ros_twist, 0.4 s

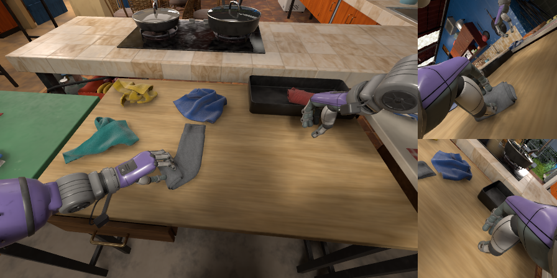R 517 -277 952, 0 0 -100, 98 20 0, 22, tips 15 28 124, 21 65 125, 4 65 125, -13 66 122. L 451 123 833, 36 -51 -78, -46 63 -62, 25, tips 15 -26 124, 21 -67 125, 4 -67 125, -13 -67 122. Base. Head 0 49. Camera 166 0 1305, 66 0 -75, 0 -100 0

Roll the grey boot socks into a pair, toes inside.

right_twist: {linear: {x: 0.000, y: 0.000, z: 0.000}, angular: {x: 0.00, y: 0.00, z: 0.00}}
right_gripper: {position: 0.023}
right_thumb: {thumb_x: 0.000, thumb_y: 0.000, thumb_z: 0.000}
right_index: {index_x: 0.000, index_y: 0.000, index_z: 0.000}
right_middle: {middle_x: 0.000, middle_y: 0.000, middle_z: 0.000}
right_ring: {ring_x: 0.000, ring_y: 0.000, ring_z: 0.000}
left_twist: {linear: {x: -0.004, y: 0.007, z: -0.004}, angular: {x: -0.04, y: -0.03, z: 0.00}}
left_gripper: {position: 0.005}
left_thumb: {thumb_x: 0.003, thumb_y: -0.033, thumb_z: -0.007}
left_index: {index_x: 0.000, index_y: 0.021, index_z: -0.002}
left_middle: {middle_x: 0.000, middle_y: 0.014, middle_z: -0.003}
left_ring: {ring_x: 0.000, ring_y: 0.007, ring_z: 0.000}
cmd_vel: {linear: {x: 0.000, y: 0.000}, angular: {z: 0.000}}
head: {pan: 0.00, tilt: 0.00}
